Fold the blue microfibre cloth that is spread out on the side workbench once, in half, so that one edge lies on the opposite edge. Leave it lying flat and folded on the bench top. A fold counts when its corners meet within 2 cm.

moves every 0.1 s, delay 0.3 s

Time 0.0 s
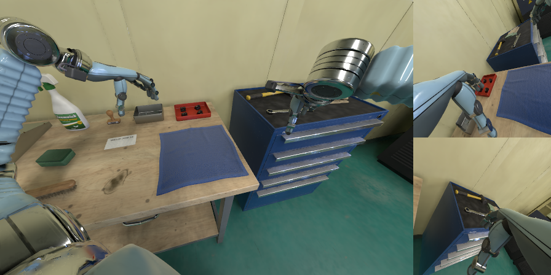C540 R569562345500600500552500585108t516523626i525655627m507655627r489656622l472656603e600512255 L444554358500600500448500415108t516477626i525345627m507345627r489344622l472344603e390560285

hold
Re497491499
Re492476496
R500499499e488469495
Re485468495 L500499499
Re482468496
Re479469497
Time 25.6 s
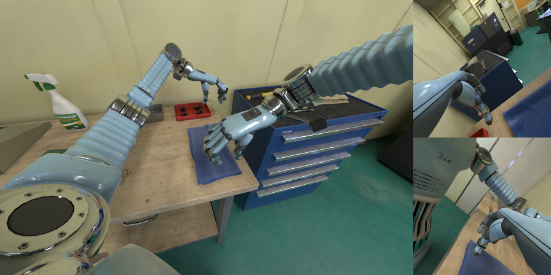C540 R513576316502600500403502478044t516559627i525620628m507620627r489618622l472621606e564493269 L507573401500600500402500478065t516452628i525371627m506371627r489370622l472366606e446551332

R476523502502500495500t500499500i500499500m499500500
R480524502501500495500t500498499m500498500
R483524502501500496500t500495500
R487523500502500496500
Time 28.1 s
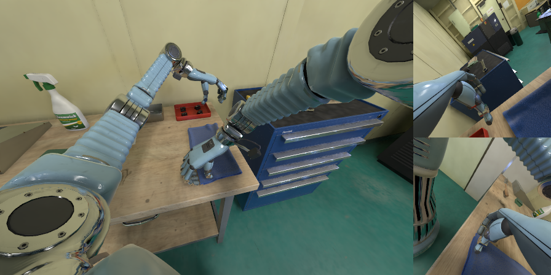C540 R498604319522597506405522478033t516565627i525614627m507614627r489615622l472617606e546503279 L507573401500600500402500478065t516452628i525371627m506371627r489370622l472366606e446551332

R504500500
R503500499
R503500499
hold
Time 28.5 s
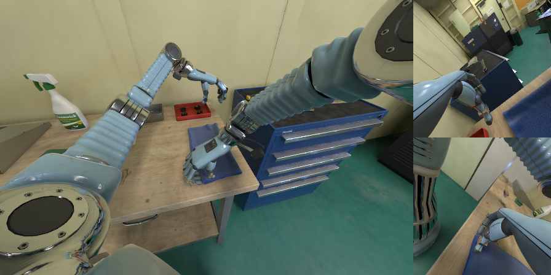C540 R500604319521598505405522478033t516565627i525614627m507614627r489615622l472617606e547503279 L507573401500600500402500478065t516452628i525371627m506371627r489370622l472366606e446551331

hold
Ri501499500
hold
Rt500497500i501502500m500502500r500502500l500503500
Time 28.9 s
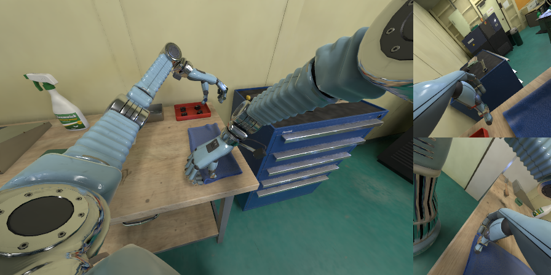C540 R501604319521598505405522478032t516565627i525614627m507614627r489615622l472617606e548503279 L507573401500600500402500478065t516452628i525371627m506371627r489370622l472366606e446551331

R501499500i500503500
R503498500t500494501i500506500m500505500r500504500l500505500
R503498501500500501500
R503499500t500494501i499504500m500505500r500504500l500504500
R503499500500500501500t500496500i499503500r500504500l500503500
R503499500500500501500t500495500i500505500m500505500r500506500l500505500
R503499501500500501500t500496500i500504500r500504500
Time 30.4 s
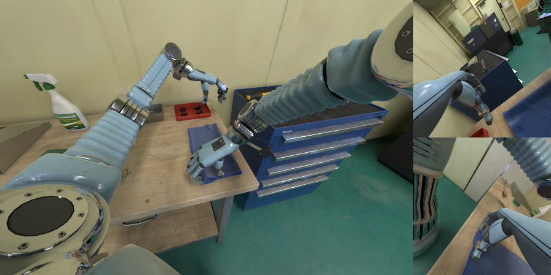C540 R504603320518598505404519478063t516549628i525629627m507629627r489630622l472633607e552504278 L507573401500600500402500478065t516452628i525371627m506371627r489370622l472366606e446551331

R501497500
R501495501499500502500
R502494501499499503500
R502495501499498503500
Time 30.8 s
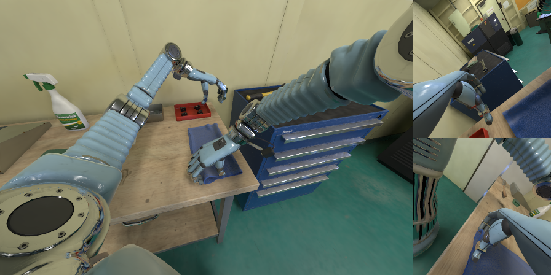C540 R505603320517598505404518478064t516548628i525629627m507629627r489630622l472633607e553503278 L507573401500600500402500478065t516452628i525371627m506371627r489370622l472366606e446551331

R503496502499498503500
R503497502499498503500
R504498502500498502500
R505499502500498501500
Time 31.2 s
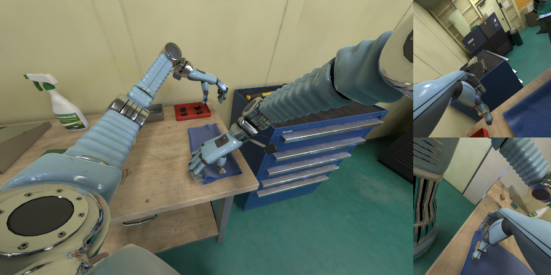C540 R505601321513599503404513476064t516548628i525629627m507629627r489630622l472633607e555505279 L507573401500600500402500478065t516452628i525371627m506371627r489370622l472366606e446551331

R504501502500498500500
R504502501500498499500
R504503501500498498500
R503504501501499498500
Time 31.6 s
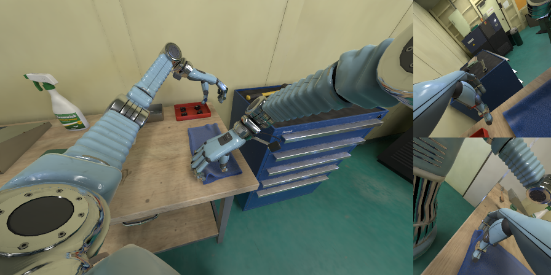C540 R507600322511599504405511472064t516548628i525629627m507629627r489630622l472633607e556507279 L507573401500600500402500478065t516452628i525371627m506371627r489370622l472366606e446551332

R502504500501500498500
R502503499
hold
hold
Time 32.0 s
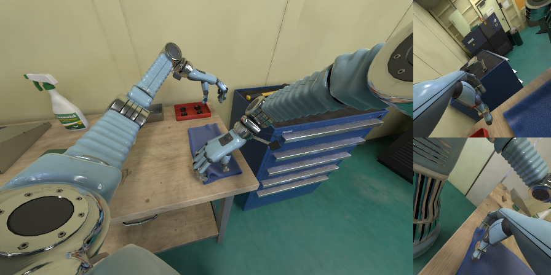C540 R508602322513599504405514471064t516548628i525629627m507629627r489630622l472633607e555508280 L507573401500600500402500478065t516452628i525371627m506371627r489370622l472366606e446551331

hold
R500502500500500502500
R500504500499500504500
R501504500498500505500
R501504500498500504500t500498500i500502500m500502500r500502500l500502500
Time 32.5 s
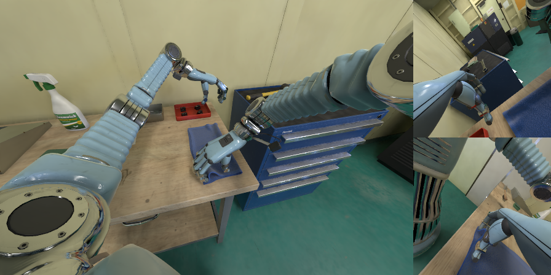C540 R509603322513599505405514471064t516548628i525629627m507629627r489630622l472633607e556509280 L507573401500600500402500478065t516452628i525371627m506371627r489370622l472366606e446551331

R501503500499500503500i500503500m499503500
R502501499t500496500i500505500m499505501r500504500l500504500
R502501499t500496500i500505500m499505501
R502501500t500494500i500506500m500506501r500505500l500504500
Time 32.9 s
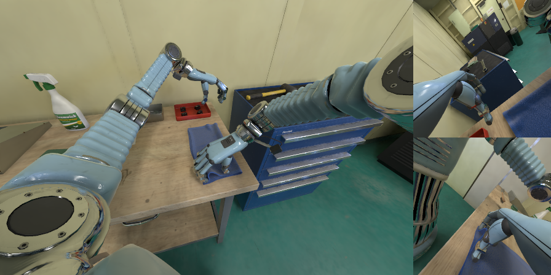C540 R508604322507600502405507471065t516548628i525630627m507630627r489631622l472634607e558513281 L507573401500600500402500478065t516452628i525371627m506371627r489370622l472366606e446551332

R502501500500500500500i500506500m500506500r500503500
R502501500t500494499i500507499m500507499r500504500l501504500
R502501500t501495499
R503501500t501494499i500506500m500506500r500504500l500503500
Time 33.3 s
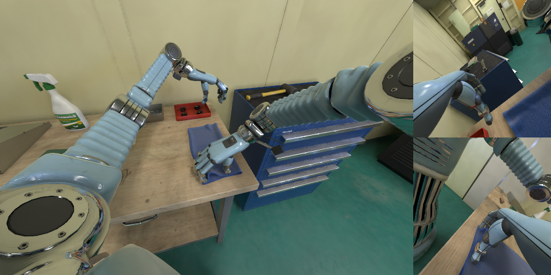C540 R509604323505600502405506471076t516543628i525635628m506636628r488635622l472638606e559513281 L507573401500600500402500478065t516452628i525371627m506371627r489370622l472366606e446551332

R503501500500500500500i500504500l500502500
R502501500
R501501500t499500500r500497500l500497500
Rt500506501i500495501m500497500
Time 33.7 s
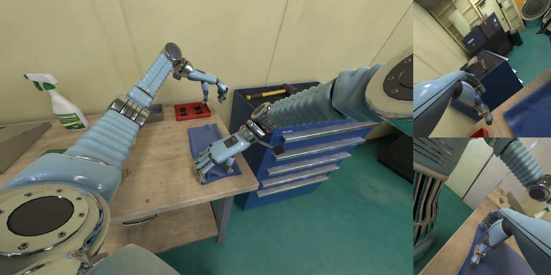C540 R510604323505600502404505471088t517537627i525642627m506642627r488639622l472642606e560514281 L507573401500600500402500478065t516452628i525371627m506371627r489370622l472366606e446551331

Rt500512502i500491502m500495501
Rt500515502i500488502m500493501
Rt500512501i500490501m500493500r500497500l500498500
Rt500509500i500492500m500493500r500495500l500496500
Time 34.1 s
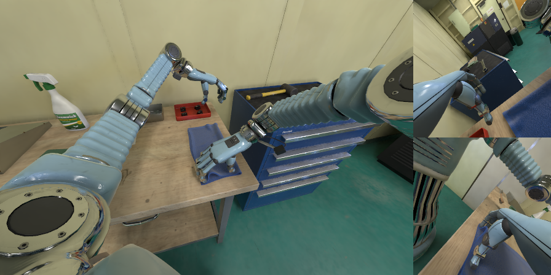C540 R511604323505600502404505471084t516540628i525640628m506641627r488638622l472640606e560514281 L507573401500600500402500478065t516452628i525371627m506371627r489370622l472366606e446551332

Ri500495500m500494500r500493500l500493500
Rt500502500m500495500r500493500l500493500
Ri500497500m500496500r500493500l500493500
Rm500497500r500494500l500495500
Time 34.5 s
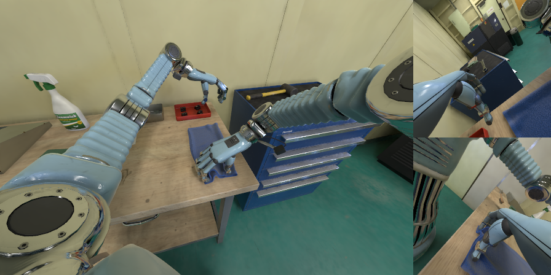C540 R511604323505600502404505471064t516552629i525630628m506634627r488634622l472637607e560514281 L507573401500600500402500478065t516452628i525371627m506371627r489370622l472366606e446551332

Rt500499499i500499499
Rl500498500
Rr500498500
Ri500499500m500498500r500498500l500498500
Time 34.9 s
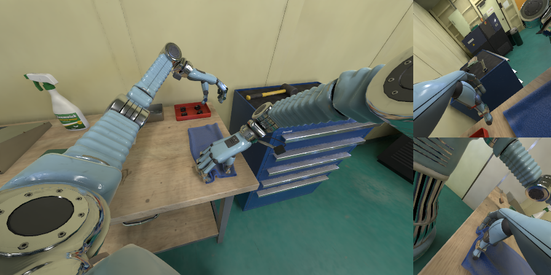C540 R511604323505600502404505471059t516553629i525628628m506629627r488626622l472628607e560514281 L507573401500600500402500478065t516452628i525371627m506371627r489370622l472366606e446551332

Rt500497500i500502500m500501500r500502501l500502501
Rt500489500i500509501m500508501r500512501l500511501
Rt500483499i500515500m500515500r500519500l500519500
Rt500484499i500515500m500515500r500518499l501514500
Rt500487498i500511499m500512499r500514498
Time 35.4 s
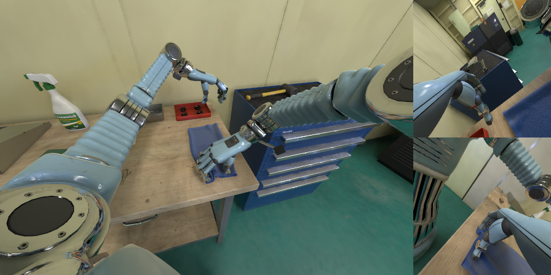C540 R511604323505600502404505471064t516549628i525630627m506630627r488627623l472631607e560514281 L507573401500600500402500478065t516452628i525371627m506371627r489370622l472366606e446551332

Rt500492498i500507499m500507499r500506499l500504499
Rt500496499r500501500
Rt500501500
R499498499500500499500t500502501i500499501m500500501r500493500l500496500
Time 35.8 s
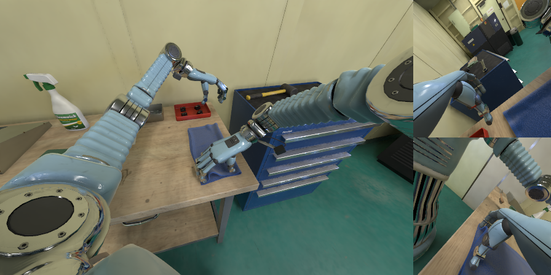C540 R511604323505600502404505471097t516532626i525646627m506646627r488647622l473645607e560514281 L507573401500600500402500478065t516452628i525371627m506371627r489370622l472366606e446551332

R498496499501500498500t500505501i500496501m500497501
R497495499501500497500t500506501i500494501m500496501
R496494498501500497500t500507501i500493501m500495500
R495496497501500497500t500498499i500500499m500499500r500505500l500503500
R494497498501500497500t500496499i500503499m500501500l500502501
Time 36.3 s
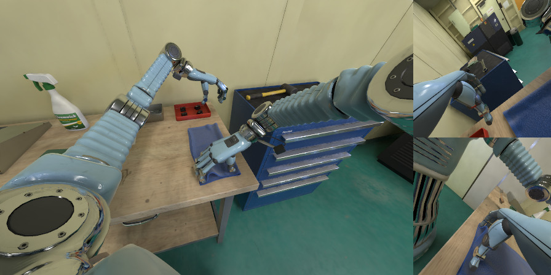C540 R510603323507600503405507471094t516534627i524645628m506646627r488641622l473644607e559512280 L507573401500600500402500478065t516452628i525371627m506371627r489370622l472366606e446551331

R496499498l500502500
Rl500502500
hold
R500499500
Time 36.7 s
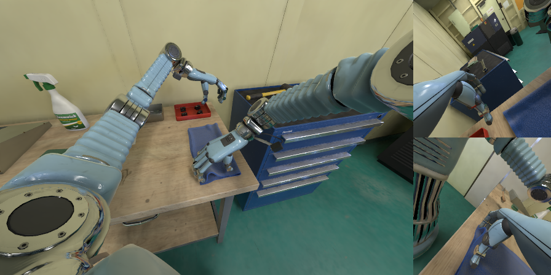C540 R508602322511599504405512471092t516535627i524644627m506644627r488645622l472646607e556508280 L507573401500600500402500478065t516452628i525371627m506371627r489370622l472366606e446551332

hold
hold
R499493501
R499487503
R501483504
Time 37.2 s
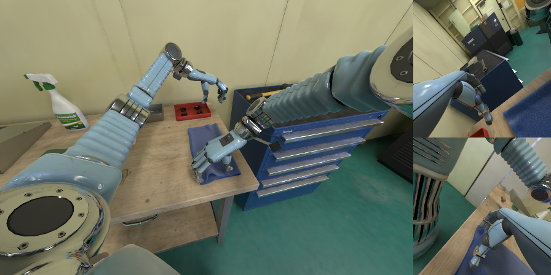C540 R508602322511599504405512471093t516534627i524644627m506644627r488645622l472648606e556508280 L507573401500600500402500478065t516452628i525371627m506371627r489370622l472366606e446551331

R504482505
R507484505
R510489505
R512496504
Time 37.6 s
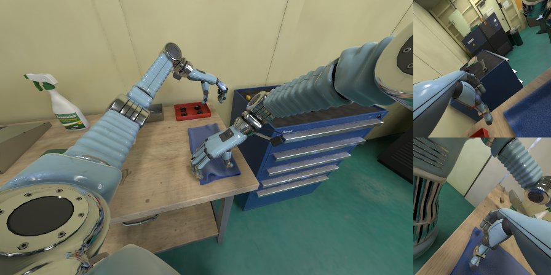C540 R508596324511599504405512471093t516534627i524644627m506644627r488645622l472648607e556505279 L507573401500600500402500478065t516452628i525371627m506371627r489370622l472366606e446551331

R513501502
R512504501
R510505502
R509507502
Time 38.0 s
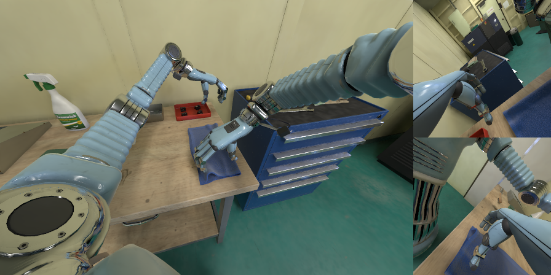C540 R513592326511599504405512471093t516534627i524644627m506644627r488645622l472648607e558506278 L507573401500600500402500478065t516452628i525371627m506371627r489370622l472366606e446551331

R508508501
R506509499
R504508499
R501507499
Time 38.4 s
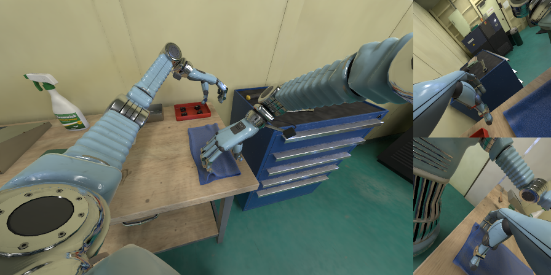C540 R517595327511599504405511471093t516534627i524644627m506644627r488645622l472648607e560508279 L507573401500600500402500478065t516452628i525371627m506371627r489370622l472366606e446551331

R498506498
R495505497
R493503497
R492502496
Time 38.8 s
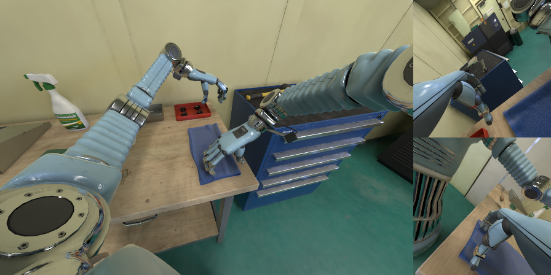C540 R518599326511599504405512471093t516534627i524644627m506644627r488645622l472648607e560510279 L507573401500600500402500478065t516452628i525371627m506371627r489370622l472366606e446551331

R492501496
R494501497
R496501498
R497502498
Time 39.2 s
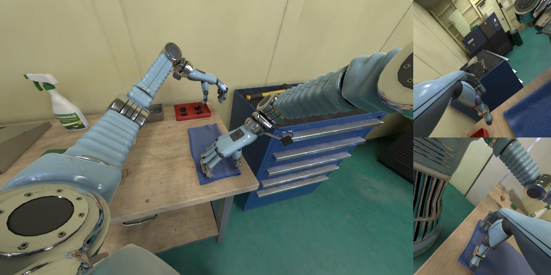C540 R515600325511599504405512471093t516534627i524644627m506644627r488645622l472648607e559510279 L507573401500600500402500478065t516452628i525371627m506371627r489370622l472366606e446551331

hold
hold
R500500500
hold
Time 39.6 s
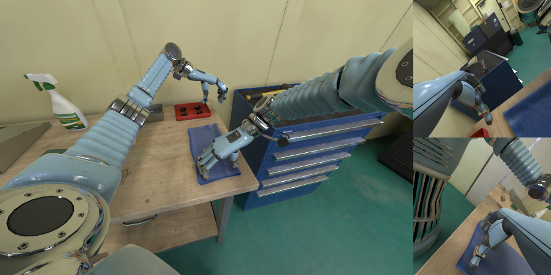C540 R513601324511599504405512471093t516534627i524644627m506644627r488645622l472648607e559510280 L507573401500600500402500478065t516452628i525371627m506371627r489370622l472366606e446551331

hold
R500496499
R500491499
R501483499
R501476499e496483494
R502470498499501501500
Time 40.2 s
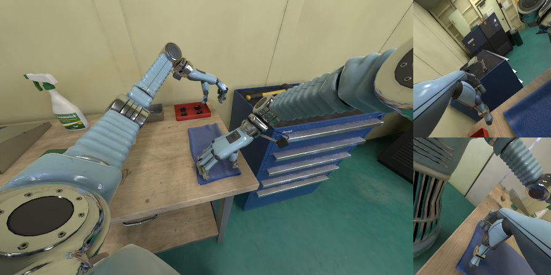C540 R513600324511599504405512471093t516534627i524644627m506644627r488645622l472648607e559509279 L507573401500600500402500478065t516452628i525371627m506371627r489370622l472366606e446551331

R504466497499502503500
R508465496499502504500
R511466494499502504500
R514468491499502504500
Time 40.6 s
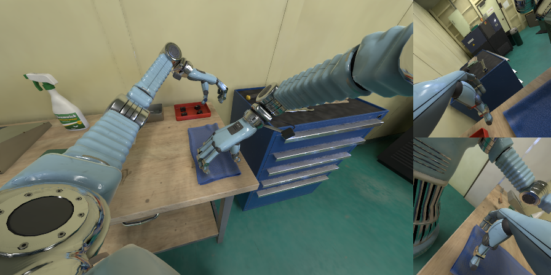C540 R514589324510599503405510472093t516534627i524644627m506644627r488645622l472648607e559501275 L507573401500600500402500478065t516452628i525371627m506371627r489370622l472366606e446551331

R516472489498502503500
R515480491498502503500
R510489494499502503500
R505496497
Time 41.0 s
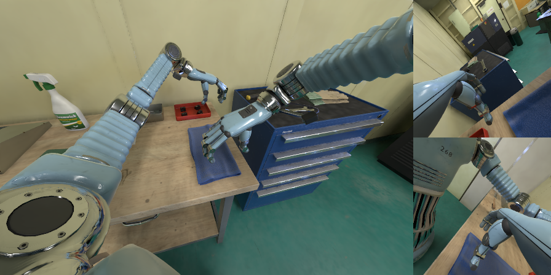C540 R519574321504600502403504475093t516534627i524644627m506644627r488645622l472648607e566493269 L507573401500600500402500478065t516452628i525371627m506371627r489370622l472366606e446551331

R501499499499501501500
hold
R500500500500500500500
hold
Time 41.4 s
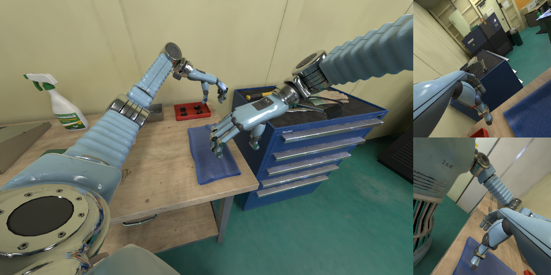C540 R522570319500600500402500478093t516534627i524644627m506644627r488645622l472648607e569492267 L507573401500600500402500478065t516452628i525371627m506371627r489370622l472366606e446551332

hold
hold
hold
hold
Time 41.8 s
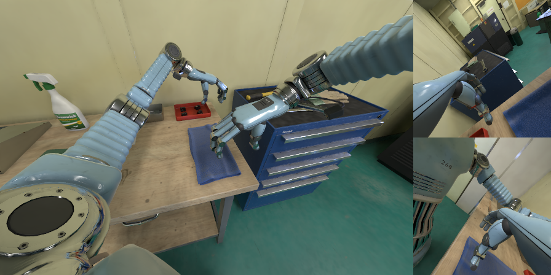C540 R522570319500600500402500478093t516534627i524644627m506644627r488645622l472648607e569492267 L507573401500600500402500478065t516452628i525371627m506371627r489370622l472366606e446551332

hold
hold
hold
hold
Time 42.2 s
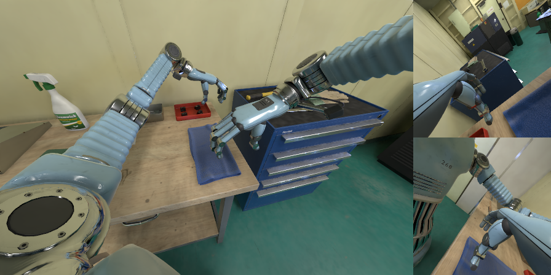C540 R522570319500600500402500478093t516534627i524644627m506644627r488645622l472648607e569492267 L507573401500600500402500478065t516452628i525371627m506371627r489370622l472366606e446551331

done
